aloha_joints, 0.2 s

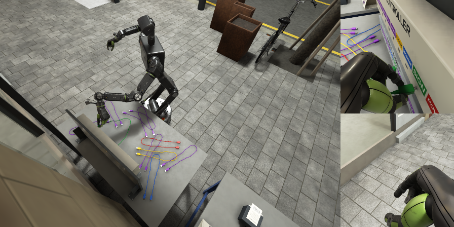R joints 104 112 -114 123 60 -36 78, 396 -450 184, 40 46 -79, 75 -67 -1, 18, tips 15 23 125, 15 69 125, 6 44 74, -10 40 66, -21 39 60. L joints 56 35 -22 63 -8 -101 119, 596 560 208, 48 29 -83, 52 -85 1, 3, tips 17 -34 124, 19 -59 126, 6 -45 63, -10 -44 56, -22 -42 51. Torso joints 459. Base. Camera 360 1300 1310, -25 -51 -82, -94 33 8
[0.984, 0.618, -0.378, 1.094, -0.143, -1.761, 2.070, 0.03, 0.017, -0.034, 0.124, 0.019, -0.059, 0.126, 0.006, -0.045, 0.063, -0.010, -0.044, 0.056, -0.022, -0.042, 0.051, 1.817, 1.954, -1.982, 2.143, 1.051, -0.636, 1.360, 0.19, 0.015, 0.023, 0.125, 0.015, 0.069, 0.125, 0.006, 0.044, 0.074, -0.010, 0.040, 0.066, -0.021, 0.039, 0.060, 0.459, 0.000, 0.000, 0.000]

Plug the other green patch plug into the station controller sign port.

[0.987, 0.615, -0.380, 1.086, -0.143, -1.750, 2.071, 0.00, 0.020, -0.063, 0.112, 0.022, -0.029, 0.111, 0.006, -0.045, 0.063, -0.010, -0.043, 0.056, -0.021, -0.042, 0.051, 1.817, 1.953, -1.983, 2.142, 1.050, -0.636, 1.361, 0.19, 0.015, 0.023, 0.124, 0.015, 0.070, 0.125, 0.006, 0.044, 0.073, -0.010, 0.040, 0.066, -0.021, 0.039, 0.059, 0.459, 0.000, 0.000, 0.000]
